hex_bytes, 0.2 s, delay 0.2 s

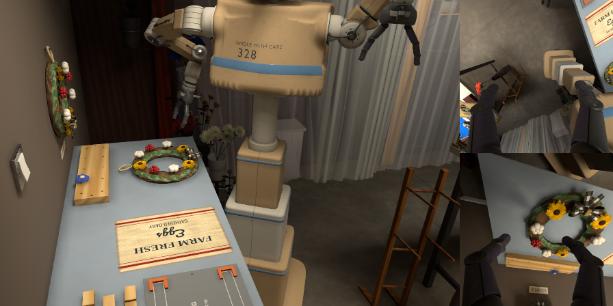R -211 709 1672, -29 95 -14, 44 0 -90, 89, tips 0 -53 146, 0 53 147. L 459 276 1136, 0 100 0, -97 0 25, 126, tips 0 75 146, 0 -74 147. Base. Camera 1719, 1 46 89, 100 -3 0

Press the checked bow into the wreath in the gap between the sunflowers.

7E87857D07F28357EB4CE800800800800800800800800800800800800000800800800800800800800800800
